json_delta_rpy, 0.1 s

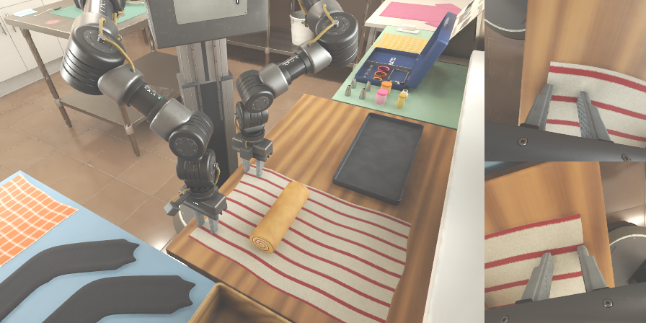R 564 -170 816, 1 0 -100, -78 -62 -1, 33. L 409 15 816, 0 0 -100, 78 62 0, 33. Base. Camera 1096 -227 1482, -72 22 -65, 32 95 -4

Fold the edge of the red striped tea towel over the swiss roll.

{"right": {"position": {"x": -0.3, "y": 0.0, "z": -2.3}}, "left": {"position": {"x": 0.0, "y": 0.0, "z": -1.8}}}
